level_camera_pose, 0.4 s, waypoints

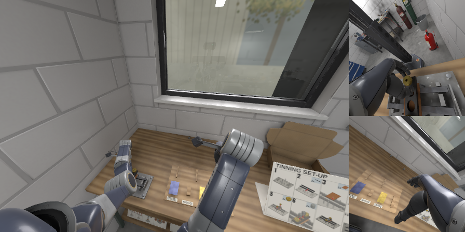R 175 405 307, 0 100 0, 31 0 95, 96, tips 15 -12 123, 21 106 124, 4 106 125, -13 107 122, -28 104 102. L -303 728 411, -1 100 -1, -13 1 99, 34, tips 15 -22 124, 24 -71 125, 6 -71 125, -10 -40 66, -21 -39 60. Base. Camera 803, 0 51 86, 100 0 0
R544601327500600500531500595096t500500500i500500500m500500500r500500500l500500500 L424682353499600499487501599034t500500500i500500500m500500500r500500500l500500500 B500500500

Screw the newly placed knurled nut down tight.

L425682353500600499490501600023t500495500i500505500m500505500r500500499
